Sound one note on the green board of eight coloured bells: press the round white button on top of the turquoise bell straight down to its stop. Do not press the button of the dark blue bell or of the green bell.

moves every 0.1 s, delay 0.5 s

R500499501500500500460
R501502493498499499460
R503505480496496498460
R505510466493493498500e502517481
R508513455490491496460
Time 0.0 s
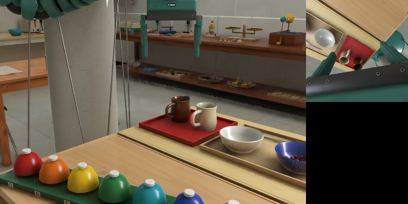C517 R511531446500600500400500500110e478473489

R508517449487490496460
R507516449487489495460
R505516450486489494463
R502516451485488494500
R500516454485488495500
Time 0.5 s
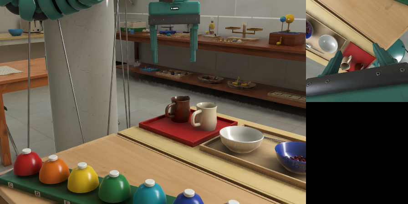C517 R513535433503600491400502491058e478478482

R497517457485488495500
R496517461486488494500
R493516465486488494500
R492515470486489495500
R490515475486489496500
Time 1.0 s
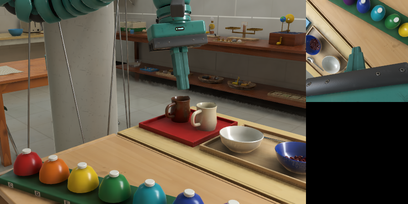C517 R515543410514595472404506472000e476484474

R489512478487491496500
R490508484490493496500
R492506490492494497500e458585480
R495508496493492497500e453573476
R498518501492489498500e451569477
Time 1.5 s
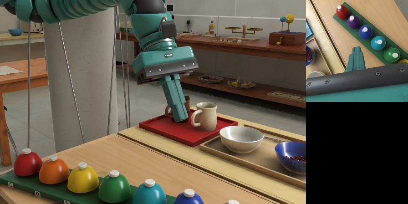C517 R513552391529585455412505452000e468493468

R498529506493488499500e452565479
R499525509495489500500e461547485
Re475528491
hold
hold
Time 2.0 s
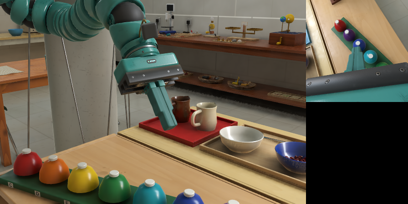C517 R507552380536575445415502447000e456514463

hold
hold
hold
hold
hold
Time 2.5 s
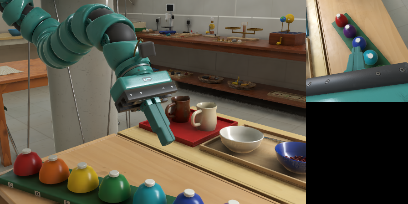C517 R507558382542573446421500439000e446526459

R489508495e486511490
R480518489e474522481
R479529488e473530480
R486530492e480529486
R492524497e487522493
R497516500
R500509501
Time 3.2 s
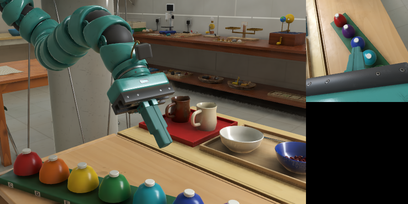C517 R504560381542573445421499439000e445527458

R500507501
R500506500
R500506500
hold
hold
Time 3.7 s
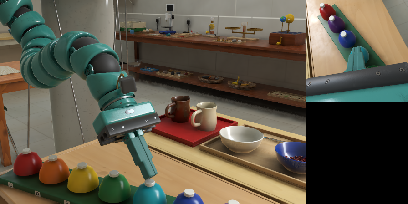C517 R499573378542573446421500439000e436539452

R500489500501500500540
R499474501501500500540
R496458506500500500540
R492452512500500501540e490480493
R487453518500500500540
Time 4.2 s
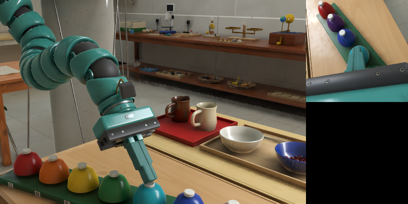C517 R499575378542572446421500439000e435541452

R483458523500500500540
R482468523501500500540
R486477519501500500524
R493488511
R498496504
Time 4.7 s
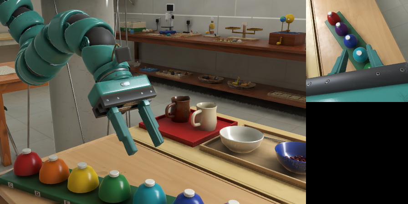C517 R496555382542573446421500439066e431532449

hold
hold
hold
hold
hold
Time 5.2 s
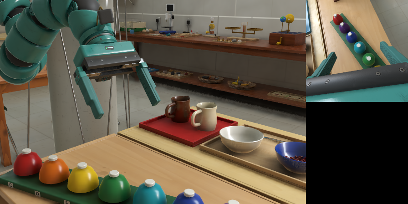C517 R490545390542573446421500439110e423527448

R501499502
hold
hold
hold
hold
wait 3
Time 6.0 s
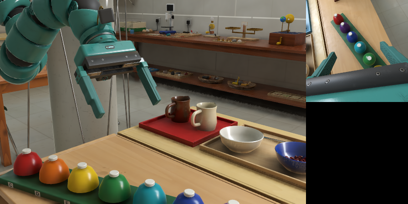C517 R490545390542573446421500439110e423527448

hold
hold
hold
hold
hold
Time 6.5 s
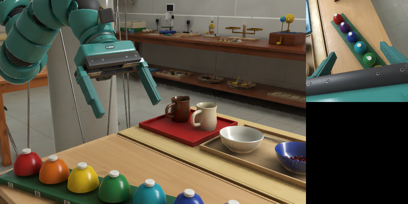C517 R490545390542573446421500439110e423527448

hold
hold
hold
hold
hold
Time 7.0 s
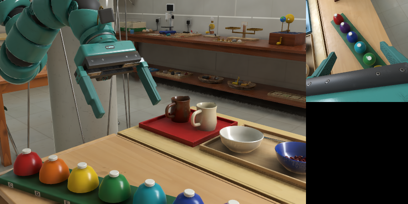C517 R490545390542573446421500439110e423527448

done
